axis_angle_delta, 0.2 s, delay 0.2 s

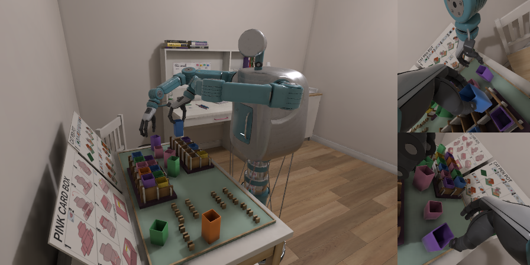R 600 -191 128, 0 0 -100, 65 76 0, 63, tips 15 8 125, 24 85 125, 6 86 125. L 445 -150 199, -1 0 -100, -99 -14 0, 39, tips 16 -17 124, 24 -72 125, 7 -72 126. Base. Camera 651 943 564, -27 -89 -37, -96 28 2

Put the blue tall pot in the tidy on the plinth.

right position: 0.0 0.1 0.0; gripper: 6.3; thumb: 0.0 0.0 0.0; index: 0.0 0.0 0.0; middle: 0.0 0.0 0.0
left position: 0.1 -0.9 -1.1; rotation: -0.12 -0.24 0.96 1.9; gripper: 2.5; thumb: -0.1 -0.9 -0.2; index: 0.0 0.3 -0.1; middle: 0.0 0.5 -0.1
base: 0.0 0.0 0.0
